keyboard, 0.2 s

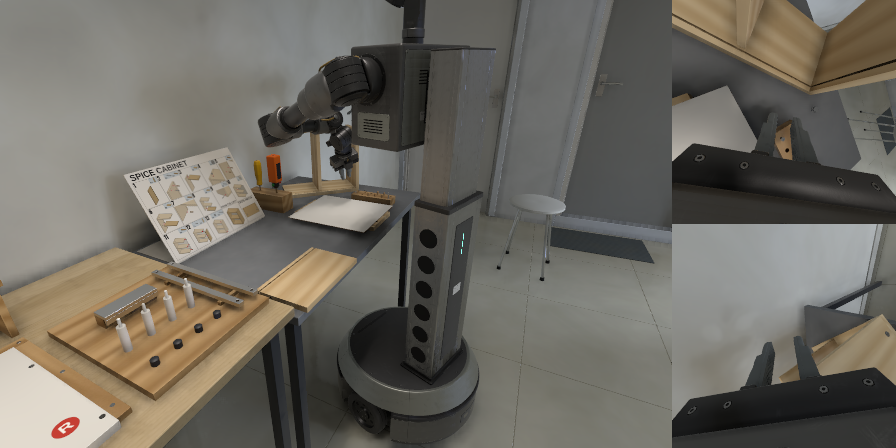R 72 224 1815, -77 57 29, 53 82 -21, 28. L 30 429 1489, 6 85 52, 89 -29 36, 20. Base. Camera 1279, -1 40 91, 100 3 0

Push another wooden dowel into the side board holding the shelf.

L> d11 f3 s5 k3 e15 j6
